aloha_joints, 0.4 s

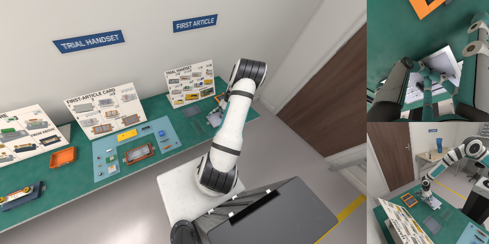R joints 45 49 91 1 43 129, 467 -403 14, -2 4 -100, -100 -8 2, 3, tips 0 -8 133, 109 -35 133, 6 7 133, -7 8 133, -109 -35 133. Torso joints 681. Base. Camera 8 154 817, 52 -24 -82, -41 -91 0
[0.787, 0.856, 1.585, 0.023, 0.743, 2.257, 0.02, 0.000, -0.008, 0.133, 0.109, -0.035, 0.133, 0.006, 0.007, 0.133, -0.007, 0.008, 0.133, -0.109, -0.035, 0.133, 0.681, 0.000, 0.000, 0.000]

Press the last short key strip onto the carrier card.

[0.787, 0.857, 1.585, 0.023, 0.742, 2.257, 0.03, 0.000, -0.010, 0.133, 0.110, -0.036, 0.132, 0.008, 0.008, 0.133, -0.007, 0.009, 0.134, -0.109, -0.035, 0.133, 0.681, 0.000, 0.000, 0.000]
